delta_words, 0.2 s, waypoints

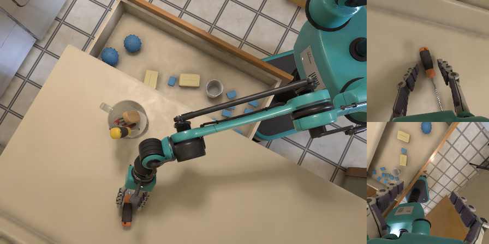R 60 816 517, 0 100 0, 5 0 100, 116. L -167 1000 -147, -34 71 -62, -94 -30 17, 53. Camera 1951, 0 99 12, 100 0 0

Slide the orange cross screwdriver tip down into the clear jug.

R right 0 tipaway 0 L left 10 down 20 near 18 tipaway 0
